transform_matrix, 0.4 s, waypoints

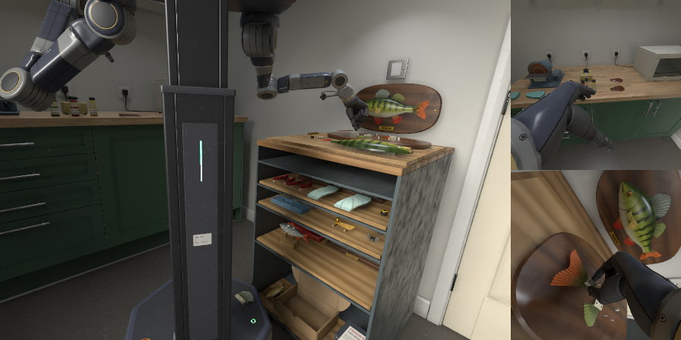R 188 -719 923, -30 -15 -94, 43 -90 1, 2, tips 15 34 124, 16 59 126, 7 44 64, -10 42 57, -22 41 52. L 400 318 1161, 51 -39 -76, -77 -61 -21, 96, tips 15 12 123, 21 -106 124, 4 -106 125, -13 -107 122, -28 -104 102. Base. Camera -756 44 1010, 92 -29 -26, -28 -96 4
right matrix: 0.849 0.432 -0.303 0.188 0.405 -0.902 -0.151 -0.719 -0.339 0.005 -0.941 0.923; gripper: 0.002; thumb: 0.015 0.034 0.124; index: 0.016 0.059 0.126; middle: 0.007 0.044 0.064; ring: -0.010 0.042 0.057; little: -0.022 0.041 0.052
left matrix: 0.384 -0.768 0.513 0.400 -0.693 -0.607 -0.390 0.318 0.610 -0.206 -0.765 1.161; gripper: 0.096; thumb: 0.015 0.012 0.123; index: 0.021 -0.106 0.124; middle: 0.004 -0.106 0.125; ring: -0.013 -0.107 0.122; little: -0.028 -0.104 0.102
base: 0.000 0.000 0.000

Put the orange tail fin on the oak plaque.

right matrix: 0.871 0.430 -0.239 0.187 0.401 -0.902 -0.163 -0.720 -0.285 0.047 -0.957 0.918; gripper: 0.000; thumb: 0.016 0.041 0.122; index: 0.017 0.053 0.123; middle: 0.007 0.044 0.065; little: -0.021 0.041 0.052
left matrix: 0.383 -0.767 0.514 0.400 -0.693 -0.607 -0.390 0.318 0.611 -0.207 -0.764 1.161
